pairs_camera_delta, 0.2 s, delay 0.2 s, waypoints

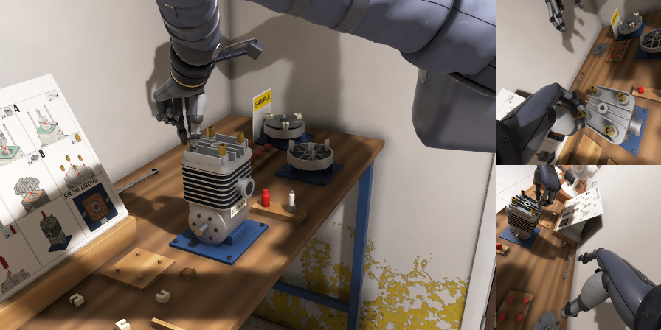R -110 -259 1244, 1 91 42, -69 32 -65, 96, tips 15 -12 123, 24 104 125, 7 106 125, -10 40 66, -21 39 59. L -102 -48 968, 1 91 42, 42 38 -83, 10, tips 15 -34 125, 24 -60 126, 6 -58 126, -10 -40 66, -22 -39 60. Base. Camera 1380, -1 -91 -42

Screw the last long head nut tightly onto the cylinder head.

R: position x=+0 y=+0 z=-1 rotation rx=+0.2 ry=-0.1 rz=+0.1 thumb thumb_x=+0 thumb_y=+0 thumb_z=+0 index index_x=+0 index_y=+2 index_z=-2 middle middle_x=+0 middle_y=+0 middle_z=+0 ring ring_x=+0 ring_y=+0 ring_z=-1 little little_x=+0 little_y=+0 little_z=+0 | L: position x=+0 y=+0 z=+0 rotation rx=+0.1 ry=+0.1 rz=+0.1 grip=-10 thumb thumb_x=+1 thumb_y=-10 thumb_z=-3 index index_x=-1 index_y=+7 index_z=-1 middle middle_x=+0 middle_y=+7 middle_z=-2 ring ring_x=+0 ring_y=+0 ring_z=-2 little little_x=+1 little_y=+0 little_z=-2 | base forward=-1 left=+0 turn_left=+0.0
